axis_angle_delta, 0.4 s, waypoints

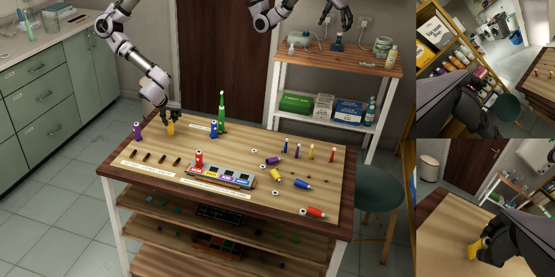R 106 -320 88, 0 0 -100, -5 100 0, 22, tips 15 27 124, 22 64 126, 5 64 125, -11 40 66, -27 38 59. L 520 278 461, 0 0 -100, -100 0 0, 96, tips 15 12 123, 26 -105 124, 5 -106 125, -16 -106 122, -40 -102 103. Base. Camera 1124 -1227 953, -54 62 -58, 75 66 0

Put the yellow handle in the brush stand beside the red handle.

right position: 0.0 -0.1 -0.1; rotation: 0.33 -0.57 0.76 0.7; gripper: 0.4; thumb: 0.2 2.2 -0.7; index: -0.1 -1.2 -0.4; middle: 0.0 -1.0 -0.4; ring: 0.0 0.0 -0.5; little: 0.0 0.0 -0.3
left position: 0.0 0.0 0.0
base: 0.0 0.0 0.0
